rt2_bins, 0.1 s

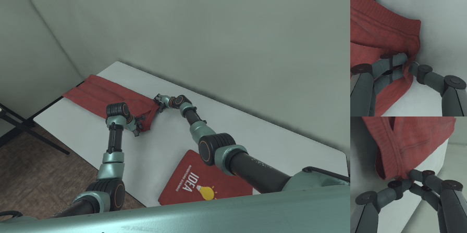R 720 46 50, 60 60 -53, 30 45 84, 0, tips 0 -4 141, 12 8 145, -12 7 144. L 546 161 17, 16 -16 -97, -98 -11 -14, 0, tips 0 6 139, 12 -10 143, -12 -11 143. Base. Head -6 54. Camera 126 -7 710, 58 -6 -81, -10 -100 0

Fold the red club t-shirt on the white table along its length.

0 128 128 128 128 128 128 255 128 128 128 128 128 128 128 128 128 129 128 128 128 127 128 255 128 129 128 128 128 128 128 128 128 128 128 128 128 128
